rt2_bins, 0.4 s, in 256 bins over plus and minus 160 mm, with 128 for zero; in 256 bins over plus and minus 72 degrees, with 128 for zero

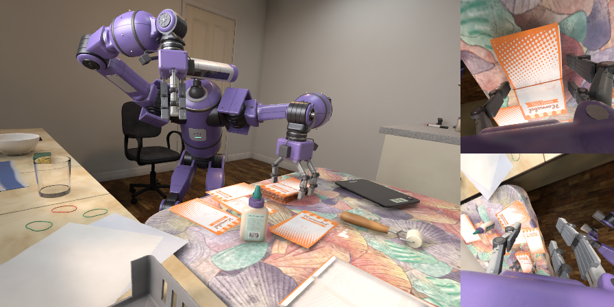R 627 12 241, 19 10 -98, -94 -26 -21, 70. L 571 388 16, 0 0 -100, 73 69 0, 116. Camera 1379 203 307, -97 -2 -23, -4 100 8

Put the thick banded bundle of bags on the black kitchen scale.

0 128 128 128 128 128 128 116 128 128 129 128 128 128 91
